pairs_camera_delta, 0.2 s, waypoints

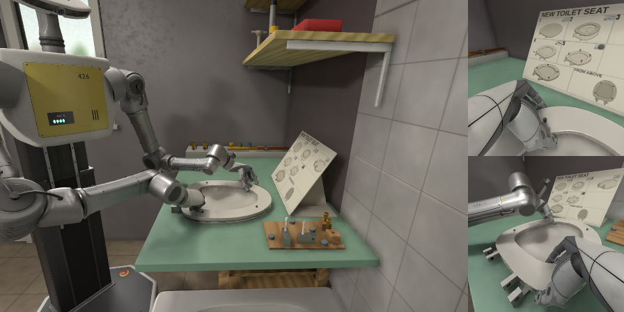R -177 203 922, -30 63 72, 87 -13 47, 37, tips 13 15 134, 16 88 136, 7 48 68, -11 46 60. L 87 147 1122, 42 90 -12, -66 21 -72, 33, tips 13 -17 134, 16 -84 135, 7 -49 68, -11 -47 60. Base. Camera 1281, 2 -95 -30

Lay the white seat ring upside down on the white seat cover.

R: position x=+0 y=-2 z=-1 rotation rx=+0.0 ry=-0.1 rz=-0.1 grip=+3 thumb thumb_x=+0 thumb_y=-3 thumb_z=+0 index index_x=+1 index_y=+2 index_z=+0 middle middle_x=+0 middle_y=+0 middle_z=+0 ring ring_x=+0 ring_y=-1 ring_z=+1 | L: position x=+0 y=-3 z=-1 rotation rx=+0.0 ry=+0.3 rz=+0.0 grip=+3 thumb thumb_x=+0 thumb_y=+2 thumb_z=+0 index index_x=+0 index_y=-2 index_z=+0 middle middle_x=+0 middle_y=+0 middle_z=+0 ring ring_x=+0 ring_y=+0 ring_z=+0 | base forward=+0 left=+0 turn_left=+0.0
